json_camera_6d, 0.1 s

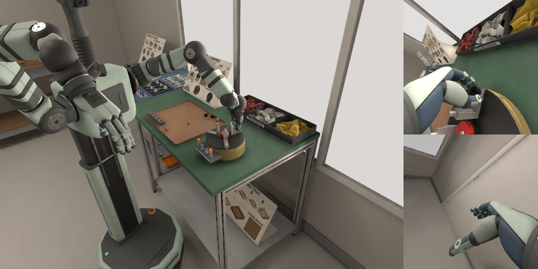R -192 10 571, 7 84 54, 81 27 -53, 81, tips 13 -10 103, 18 89 104, 3 89 105, -11 90 102. L 179 -38 1241, 7 84 54, -3 55 -84, 19, tips 14 -22 105, 20 -53 105, 6 -54 105, -9 -34 55. Base. Camera 762, -7 -84 -54
{"right": {"position": [-0.192, 0.010, 0.571], "rotation": [0.589, -0.474, 0.654, 0.805, 0.273, -0.527], "gripper": 0.081, "thumb": [0.013, -0.010, 0.103], "index": [0.018, 0.089, 0.104], "middle": [0.003, 0.089, 0.105], "ring": [-0.011, 0.090, 0.102]}, "left": {"position": [0.179, -0.038, 1.241], "rotation": [0.997, -0.045, -0.061, -0.027, 0.546, -0.837], "gripper": 0.019, "thumb": [0.014, -0.022, 0.105], "index": [0.020, -0.053, 0.105], "middle": [0.006, -0.054, 0.105], "ring": [-0.009, -0.034, 0.055]}, "base": [0.000, 0.000, 0.000]}

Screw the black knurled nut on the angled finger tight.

{"right": {"position": [-0.192, 0.010, 0.571], "rotation": [0.589, -0.474, 0.655, 0.805, 0.272, -0.527], "gripper": 0.081, "thumb": [0.013, -0.010, 0.103], "index": [0.018, 0.089, 0.104], "middle": [0.003, 0.089, 0.105], "ring": [-0.011, 0.090, 0.102]}, "left": {"position": [0.178, -0.037, 1.241], "rotation": [0.892, 0.187, -0.412, -0.446, 0.509, -0.736], "gripper": 0.001, "thumb": [0.015, -0.047, 0.096], "index": [0.018, -0.044, 0.101], "middle": [0.005, -0.047, 0.101], "ring": [-0.009, -0.034, 0.053]}, "base": [0.000, 0.000, 0.000]}
